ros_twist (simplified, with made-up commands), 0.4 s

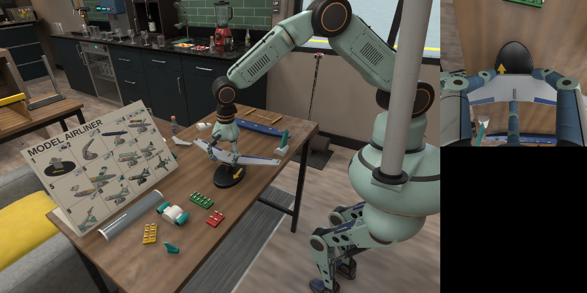R 343 446 96, 1 1 -100, 98 -21 1, 72, tips 0 -43 146, 37 22 146, -40 23 147. Base. Camera -217 960 631, 64 -55 -54, -68 -73 -5

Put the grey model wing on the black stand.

twist: {linear: {x: 0.001, y: -0.002, z: -0.022}, angular: {x: 0.00, y: 0.00, z: 0.00}}
gripper: {position: 0.057}
thumb: {thumb_x: -0.003, thumb_y: -0.005, thumb_z: 0.002}
index: {index_x: 0.000, index_y: 0.000, index_z: 0.000}
middle: {middle_x: 0.002, middle_y: 0.004, middle_z: -0.002}
cmd_vel: {linear: {x: 0.000, y: 0.000}, angular: {z: 0.000}}
